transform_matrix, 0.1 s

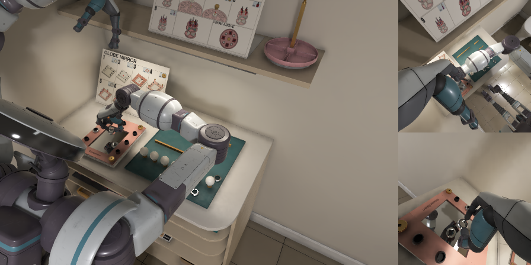R 618 252 69, 0 0 -100, -16 99 -1, 14, tips 24 33 133, 26 80 136, 9 55 83. L 574 154 588, -68 0 -74, -71 27 65, 119, tips 21 14 152, 30 -130 154, 6 -130 154. Base. Camera -89 -512 1017, 65 28 -70, 42 -91 3
right matrix: -0.988 -0.156 0.002 0.618 -0.156 0.988 -0.005 0.252 -0.001 -0.005 -1.000 0.069; gripper: 0.014; thumb: 0.024 0.033 0.133; index: 0.026 0.080 0.136; middle: 0.009 0.055 0.083
left matrix: -0.198 -0.710 -0.676 0.574 -0.962 0.272 -0.003 0.154 0.185 0.650 -0.737 0.588; gripper: 0.119; thumb: 0.021 0.014 0.152; index: 0.030 -0.130 0.154; middle: 0.006 -0.130 0.154
base: 0.000 0.000 0.000

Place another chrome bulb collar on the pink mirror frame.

right matrix: -0.985 -0.174 0.002 0.589 -0.174 0.985 -0.005 0.295 -0.001 -0.005 -1.000 0.069; gripper: 0.010; thumb: 0.024 0.034 0.132; index: 0.027 0.075 0.134; middle: 0.008 0.055 0.083
left matrix: -0.198 -0.710 -0.675 0.574 -0.962 0.272 -0.004 0.154 0.186 0.649 -0.737 0.588
